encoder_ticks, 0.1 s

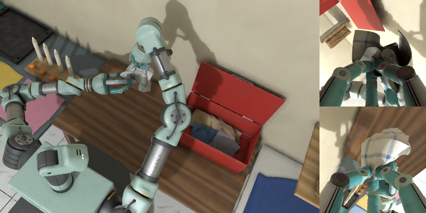R joints 118 2 -72 55 148 -132 -72, 551 41 364, 19 20 -96, -98 3 -19, 3, tips 0 -9 148, 6 6 148, -9 7 149. L joints 51 53 -52 125 53 -6 -67, 512 76 254, 50 -84 20, 86 51 0, 0, tips 0 9 148, 5 -5 147, -5 -5 148. Torso joints 244. Base. Camera -84 -304 1232, 49 18 -85, 49 -87 10
3386,2072,1229,2672,3733,548,1229,3,0,-9,148,6,6,148,-9,7,149,2632,2656,1461,3468,2653,1978,1291,0,0,9,148,5,-5,147,-5,-5,148,244,0,0,2048

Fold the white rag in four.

3372,2137,1225,2763,3719,569,1262,17,0,12,136,-18,-10,130,15,-8,131,2700,2692,1461,3499,2722,1862,1360,19,0,-12,136,-16,9,131,19,11,130,245,0,0,2048
